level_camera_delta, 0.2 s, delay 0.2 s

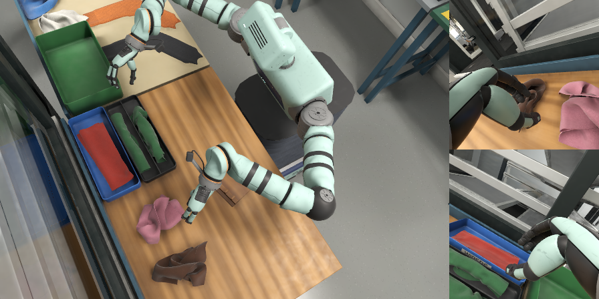R -242 936 635, -2 88 -47, -82 -28 -50, 36, tips 13 15 105, 18 63 106, 4 63 106. L -26 998 246, -32 94 -9, 21 16 96, 28, tips 12 -19 104, 17 -60 105, 3 -60 105. Base. Camera 1938, 8 91 40, 100 -8 0

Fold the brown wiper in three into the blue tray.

R517490505496496493502t500500500i500501500m500501500 L534524466506479503501t500501500i500500500m500500500
